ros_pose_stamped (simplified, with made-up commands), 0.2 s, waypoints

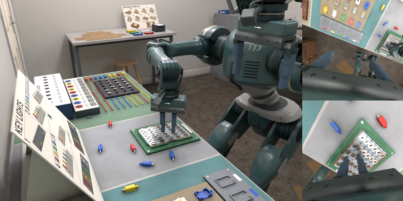R 495 36 46, 1 -1 -100, 70 -71 1, 24. L 456 323 307, 0 0 -100, 0 -100 0, 110. Base. Camera 950 663 501, -48 -77 -41, -84 54 -3
right_pose: {position: {x: 0.4947, y: 0.0363, z: 0.0458}, orientation: {x: 0.925, y: 0.379, z: 0.002, w: 0.005}}
right_gripper: {position: 0.0244}
left_pose: {position: {x: 0.4556, y: 0.3229, z: 0.3073}, orientation: {x: 1.000, y: 0.000, z: 0.000, w: 0.000}}
left_gripper: {position: 0.1100}
base: {forward: 0.0000, left: 0.0000, turn_left: 0.000}

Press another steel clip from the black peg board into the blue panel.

right_pose: {position: {x: 0.4965, y: -0.0068, z: 0.0596}, orientation: {x: 0.971, y: 0.239, z: 0.001, w: 0.005}}
right_gripper: {position: 0.0275}
left_pose: {position: {x: 0.4559, y: 0.3226, z: 0.3071}, orientation: {x: 1.000, y: 0.000, z: 0.000, w: 0.000}}
base: {forward: -0.0002, left: -0.0001, turn_left: 0.000}
